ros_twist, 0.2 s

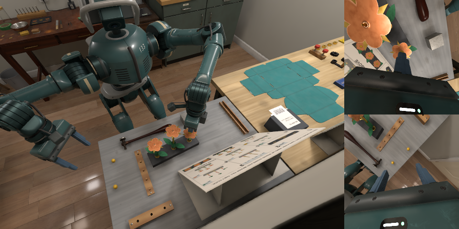R 378 -360 192, 27 23 -94, 65 -76 0, 74. L 502 25 116, -3 -4 -100, -56 83 -1, 0. Base. Camera 749 -252 694, -49 36 -79, 62 78 -2

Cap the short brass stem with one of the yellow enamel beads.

right_twist: {linear: {x: 0.000, y: 0.000, z: 0.000}, angular: {x: 0.00, y: 0.00, z: 0.00}}
right_gripper: {position: 0.074}
left_twist: {linear: {x: -0.001, y: 0.003, z: -0.029}, angular: {x: 0.00, y: 0.00, z: 0.00}}
left_gripper: {position: 0.000}
cmd_vel: {linear: {x: 0.000, y: 0.000}, angular: {z: 0.00}}
